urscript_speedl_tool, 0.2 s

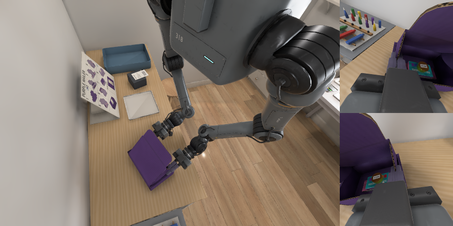R -83 830 392, -78 32 -53, -55 4 83, 2. L 36 829 225, -75 32 -58, -62 -3 79, 6. Base. Camera 930, 5 81 58, 100 -6 0

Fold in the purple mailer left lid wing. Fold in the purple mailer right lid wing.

speedl(in_tool([-0.023, -0.001, -0.007, 0.02, 0.16, -0.02]), a=5) # right
rq_move(255) # right
speedl(in_tool([-0.021, 0.001, -0.002, -0.01, 0.18, 0.00]), a=5) # left
rq_move(254) # left
set_base([0.000, 0.000, 0.00])
